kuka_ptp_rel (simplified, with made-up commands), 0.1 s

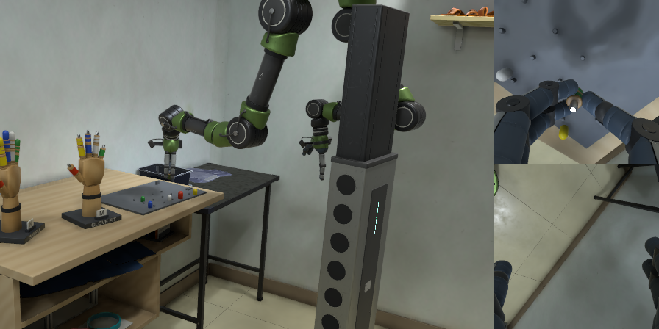R joints -1 -45 139 0 -107 36, 209 -270 134, 33 -37 -87, 76 -44 48, 126, tips 0 -75 146, 12 74 147, -12 74 147. L joints -2 11 85 28 -67 132, 589 163 84, 1 2 -100, 71 -71 -1, 4, tips 0 12 144, 12 -7 146, -12 -10 146. Torso joints 827. Base. Camera -730 1457 552, 58 -79 -22, -79 -60 7

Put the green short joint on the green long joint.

L: PTP_REL {A1 1.21, A2 -0.56, A3 3.42, A4 -2.77, A5 -1.29, A6 3.08}
L: GRIP(0.0)
